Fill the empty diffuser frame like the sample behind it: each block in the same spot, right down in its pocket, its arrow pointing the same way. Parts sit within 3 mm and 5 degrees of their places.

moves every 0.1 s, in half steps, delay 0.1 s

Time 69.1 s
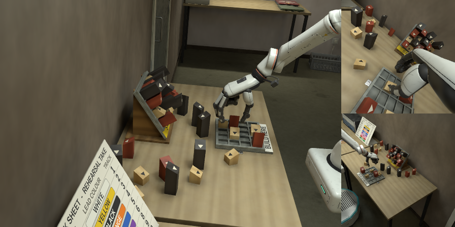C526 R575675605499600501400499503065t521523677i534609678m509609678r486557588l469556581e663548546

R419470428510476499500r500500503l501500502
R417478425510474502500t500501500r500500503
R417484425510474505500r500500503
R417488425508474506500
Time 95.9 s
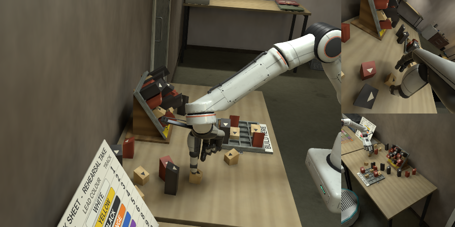C526 R534685532500600500529499596064t521523676i533609678m509609678r486557594l469555584e617569521

hold
R503498503
hold
hold
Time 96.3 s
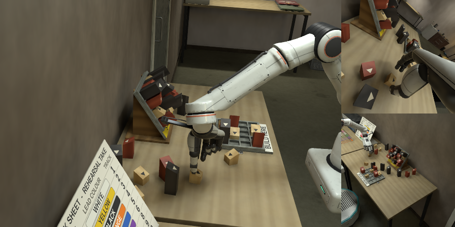C526 R535685532500600500529500596064t521523676i533609678m509609678r486557594l469555584e617569521

hold
R503510503499500501500t500505500i500495500m500495500
R501522504
R501536504i500495500m500495500
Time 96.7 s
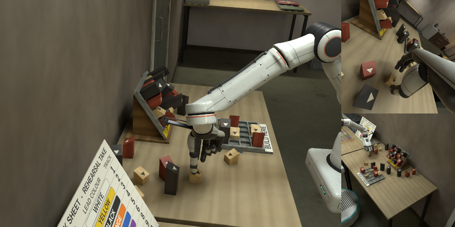C526 R535687533500600500529500596059t521526676i533606678m509607678r486557594l469555584e617569521

R503542503t500504500i500494500m500495500
R504536502
R501520501500498503500t500503500i500494500m500495500
R501508501t500504500i500494500m500495500
